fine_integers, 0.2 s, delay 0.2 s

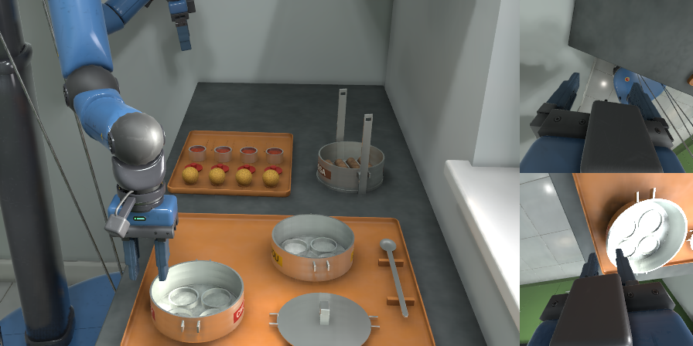R 213 -640 907, 0 0 -100, 98 -18 0, 35. L 303 356 1002, 15 9 -99, 1 -100 -9, 94. Base. Camera 275 -1475 1494, 12 88 -45, 99 -13 0
21338,-63961,90737,24081,20135,7,3472,30266,35626,100208,-30408,3,-2225,9400,0,0,0

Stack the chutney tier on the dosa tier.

21555,-64005,87097,23994,20244,10,3472,30296,35620,100190,-30408,3,-2226,9400,11,-15,-1
